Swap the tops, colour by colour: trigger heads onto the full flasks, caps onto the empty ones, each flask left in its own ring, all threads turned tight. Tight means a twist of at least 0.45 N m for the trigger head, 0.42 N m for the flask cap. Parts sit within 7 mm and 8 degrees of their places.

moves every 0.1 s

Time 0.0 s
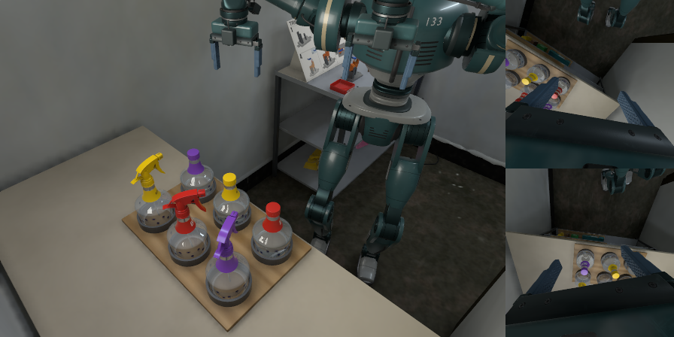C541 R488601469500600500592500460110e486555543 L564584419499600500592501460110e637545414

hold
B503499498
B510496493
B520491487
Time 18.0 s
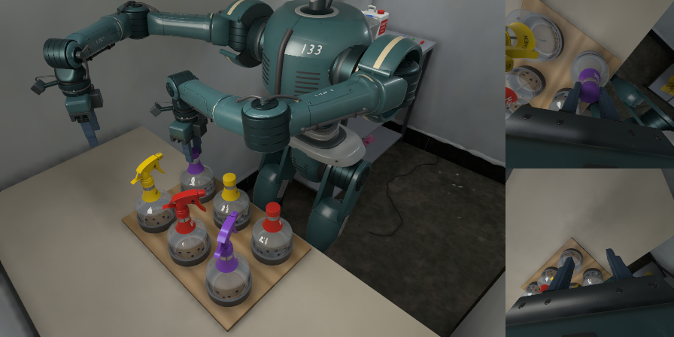C541 R396627430500600500472500596060e414576502 L456649436500600500542500591032e504585380

L500504500500443500500
L500504500500442500500
L499504499500442499500
L499504499500443499500
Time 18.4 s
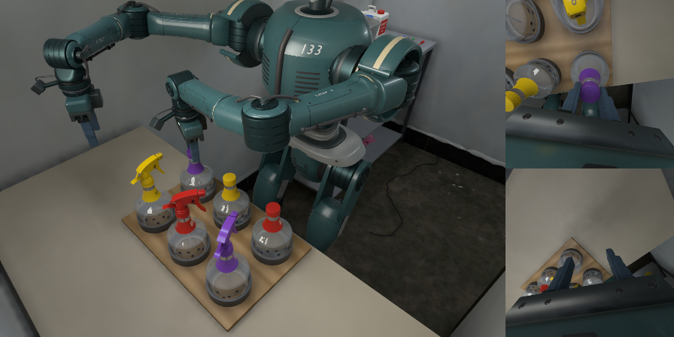C541 R396627430500600500472500596060e414576502 L456648436500600501450500587032e504585380

L500504499499442500500e501505499
L500504499499442500500
L500504498500442499500
L500504498500442499500
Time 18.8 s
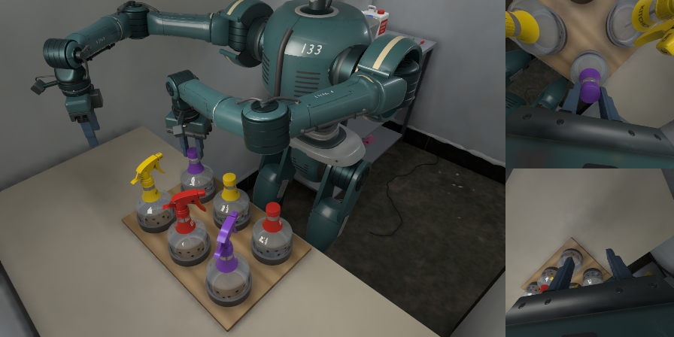C541 R396627430500600500472500596060e414576502 L455648436500600501405499531032e504586380

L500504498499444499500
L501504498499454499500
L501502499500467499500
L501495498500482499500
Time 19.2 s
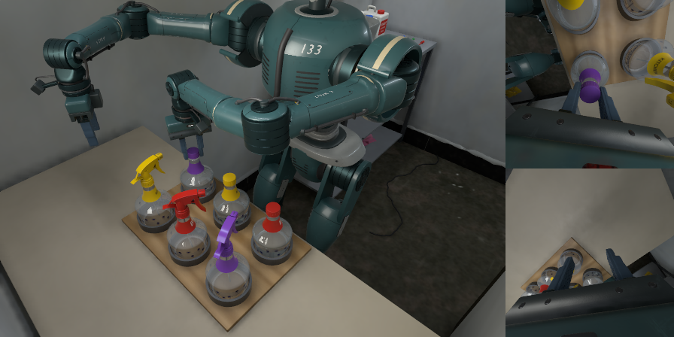C541 R396627430500600500472500596060e414576502 L455648436500600501407500462032e504586380

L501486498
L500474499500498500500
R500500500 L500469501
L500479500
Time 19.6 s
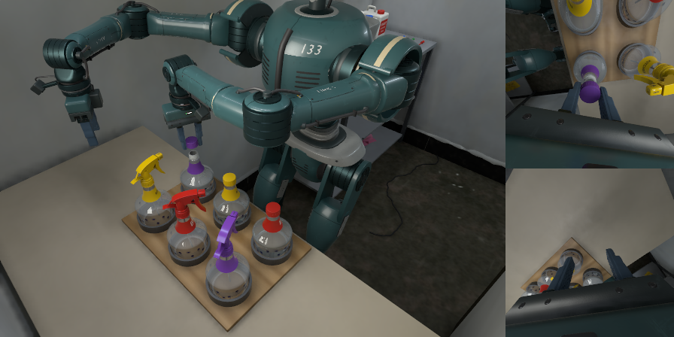C541 R396627430500600500472500596060e414576502 L455637436500600501409500459033e504581380

L500493500
hold
hold
L502488496500502500500
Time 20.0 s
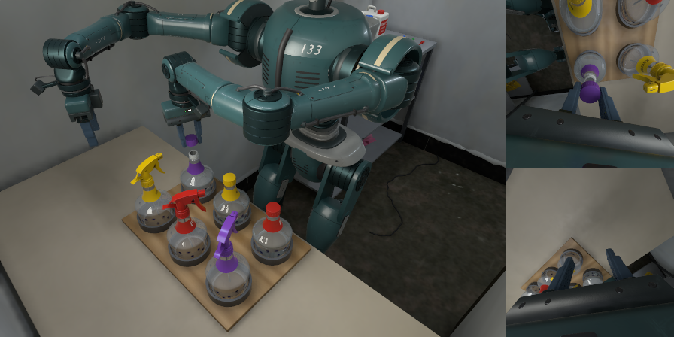C541 R396627430500600500472500596060e414576502 L456637436500600501409500459032e504580380

R502500499500499500500 L505476489500503500500
R510500491500497500500 L512473475500504500500
R520501482500495500500 L519478461500504500500
R530501474500493500500 L524485450500504500500
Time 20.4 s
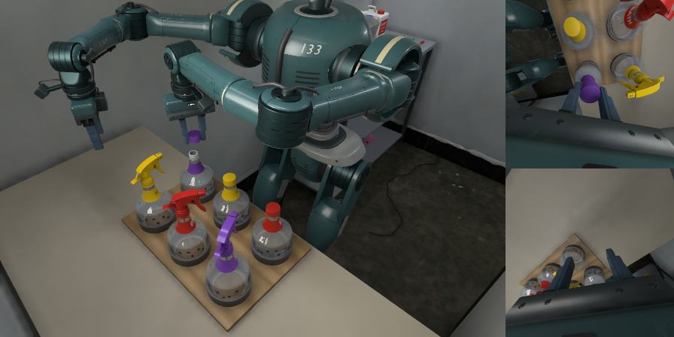C541 R402627425500600500467500595060e414576499 L462626423499600501406500465032e511575370

R537501469500492500500e501495475 L527493444500504499500
R542502464500492500500 L528498442500504499500
R546502461500492500500 L529500441500504499500
R547501460500492500500 L528501441499504500500
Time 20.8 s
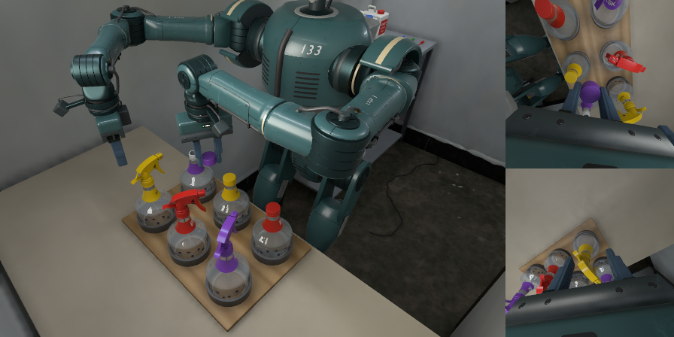C541 R418628411500600500457499590060e415575485 L473625401500600501405500470032e529576353

R547501461500492500500 L528501442499505500500
R547502461499492499500 L528501442500505500500
R547502461499492499500 L528501442500504500500
R547502461500492500500 L528501441500504499500
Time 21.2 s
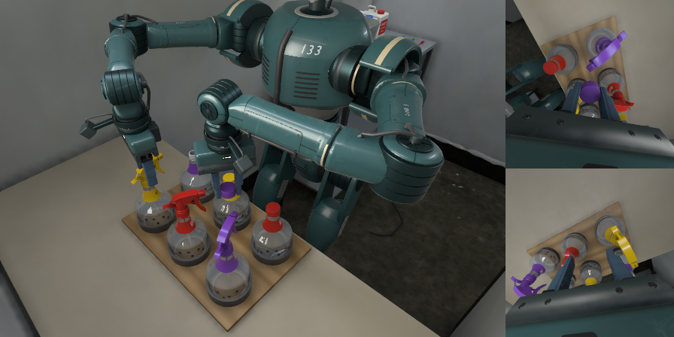C541 R441628392500600500445500584060e420575467 L487625373500600500403500477032e551578342

R547502461500492500500 L528501441500504499500
R547502461500492500500 L528501442500504500500
R546501461500492500500 L528500442499504500500
R547501461499492500500 L528500442499505500500
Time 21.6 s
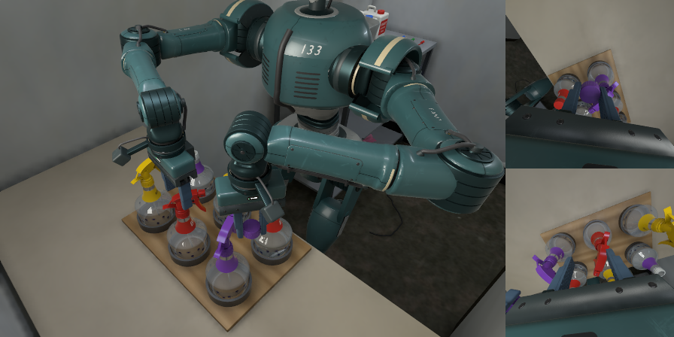C541 R461629375500600501436499577060e433575447 L499626347500600500401500483032e570580339

R546502461499492500500 L528501441500505500500
R543502464500491500500 L528501442500504500500
R538501469500492500500 L527501443499504500500
R530501476499493500500 L525501447499505500500
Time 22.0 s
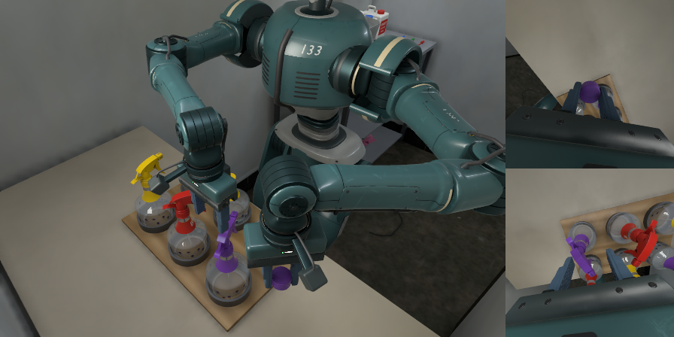C541 R479630360500600501427499568060e451576431 L511626322500600501401500490032e582581339

R521501483499494500500 L522500453499504500500
R510501491 L517500463499504500500
L512500473499503500500
R499500500 L506500486500502500500e502496501
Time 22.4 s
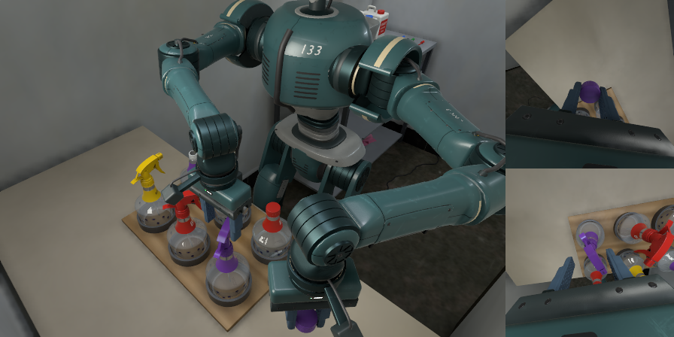C541 R483630356500600500424500565060e458576427 L518626308500600500400500495032e585581340

hold
hold
hold
R500511502500496499494
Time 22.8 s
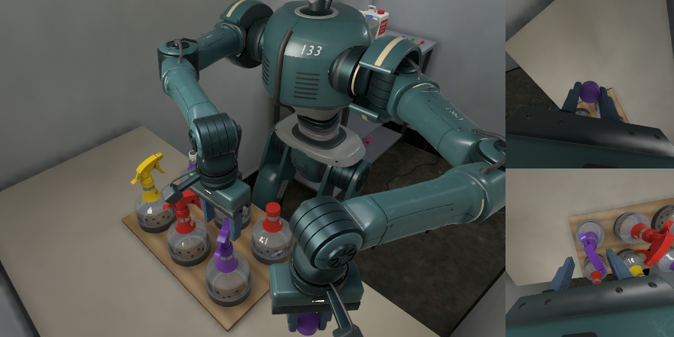C541 R483630356500600500424500565060e458576427 L518626308500600500400500495032e585580340

R500522503500492499500
R500533502500494500500
R500538500500498501492
R500536500
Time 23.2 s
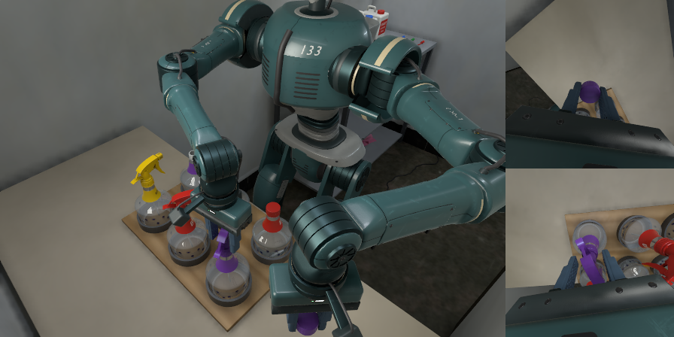C541 R483645357500600500419500559046e457583427 L518626308500600500400500495032e585580340

R500528500500500500500
R500518500
R500509500500500500460
R500503500500500500460
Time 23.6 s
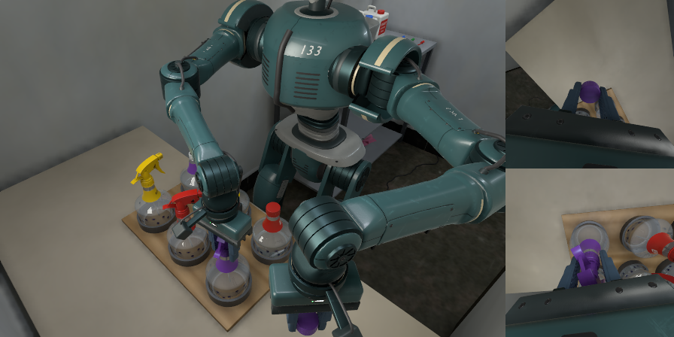C541 R483651357500600500419500559033e457588427 L518626308500600500400500495032e585580340

R500501500500500500463
hold
hold
R500504497
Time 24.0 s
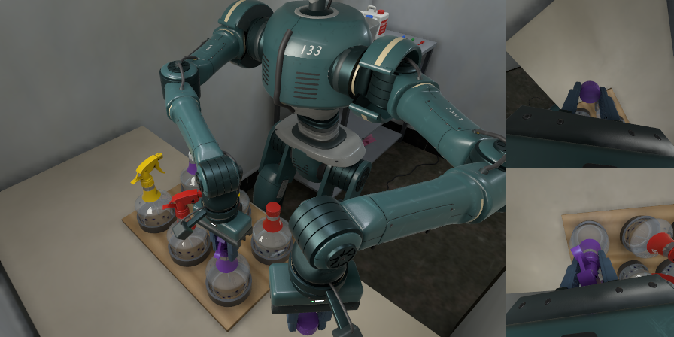C541 R483651357500600500419500559031e457588427 L518626308500600500400500495032e585580340

R499507495
R499511495
R499514495499499500500
R499515495498491500500
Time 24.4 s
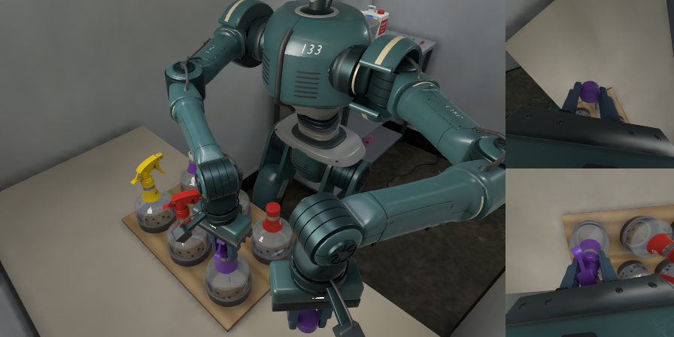C541 R483651357500600502418499558031e460588426 L518626308500600500400500495032e585580340

R499515496498482500500
R500515497499471499500
R500515497500463499500
R500515497500456500500
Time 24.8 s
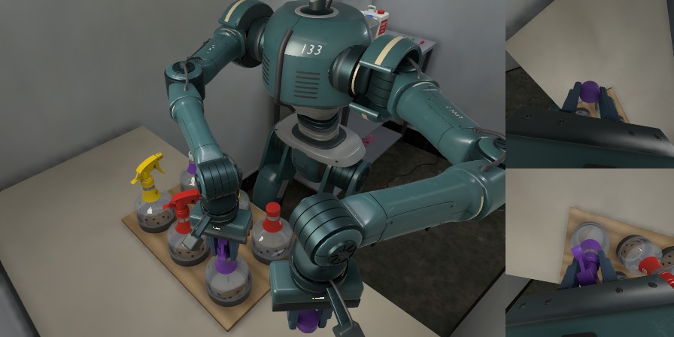C541 R483651356500600501402500520031e460588426 L519626308500600500400500495032e585580340

R500515497500452500500
R500515498500455500500
R499516498499463500500
R499516497499478500500
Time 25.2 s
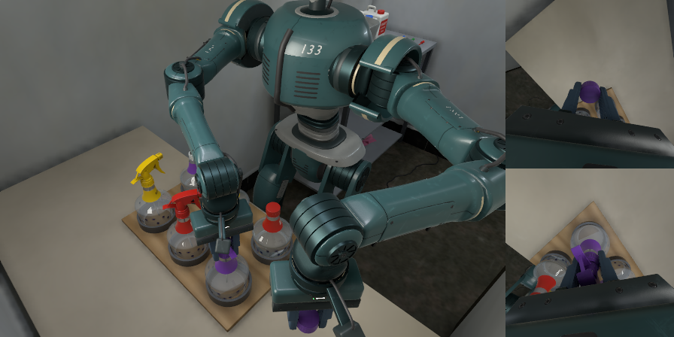C541 R483651356501600500407501463031e459588426 L519626308500600500400500495032e585580340

R499516497
hold
hold
R499512501500478500500
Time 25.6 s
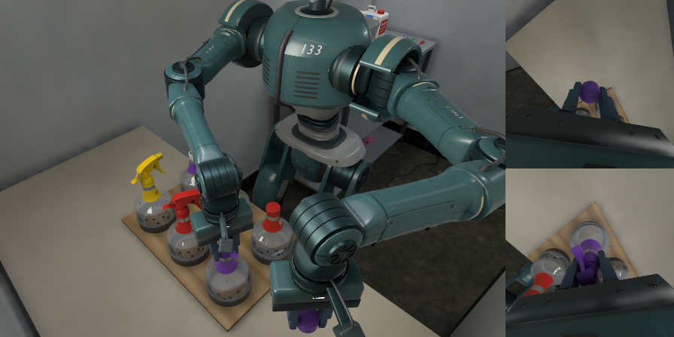C541 R483651356501600500410501457031e460588426 L519626308500600500400500495032e585580340

R499509503500456500500
R499506503500447501500
R499505502501446501500
R499504501501446501500
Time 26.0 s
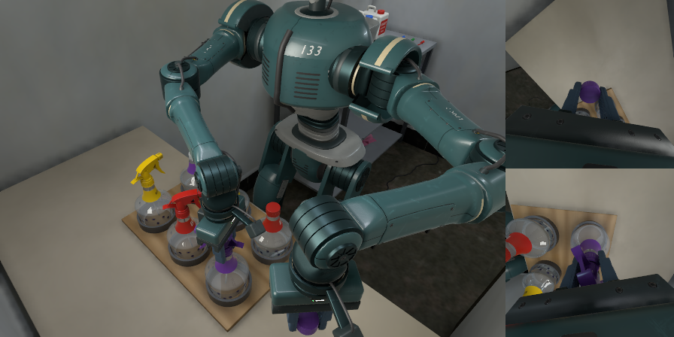C541 R483651357501600500465500406031e457588427 L518626308500600500400500495032e585580340

R499504501501447501500
R499504501500447501500
R499504500500447501500
R499504500500446501500
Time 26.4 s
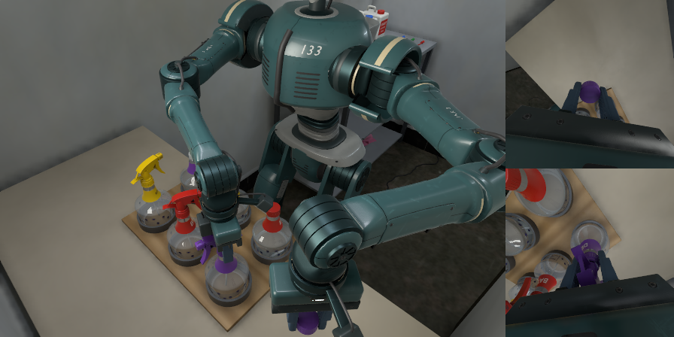C541 R483651358501600500541500409031e457588427 L518626308500600500400500495032e585580340

R499504500500446501500
R499504499500447501500
R499504499500447501500
R499504499500446501500
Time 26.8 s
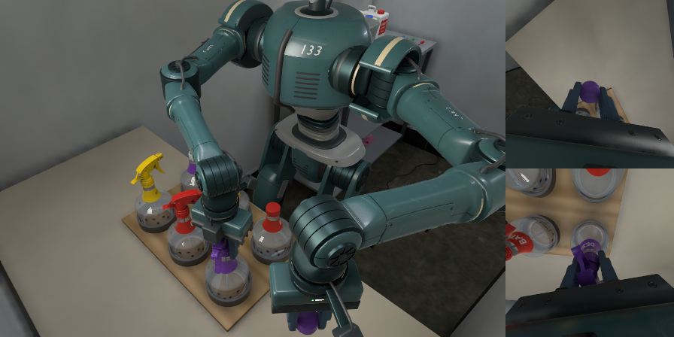C541 R483651358500600501589500455031e458588427 L518626308500600500400500495032e585580340

R499504499500449500500
R500504499499466500500
R500504499499485500521
R500504499499495500500
